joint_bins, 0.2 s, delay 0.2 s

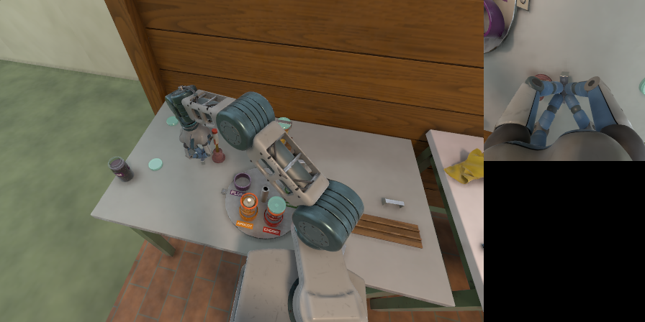R joints -14 -46 56 63 9 64 -11, 484 456 61, 3 -8 -100, 44 90 -6, 11, tips 0 -16 156, 14 0 155, 0 14 155, -17 0 156. Torso joints 596. Base. Camera 10 180 757, 56 13 -82, 23 -97 0

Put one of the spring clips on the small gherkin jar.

133 123 123 120 121 139 134 0 128 128 128 128 128 127 128 128 128 129 128 127 128 128 128 128
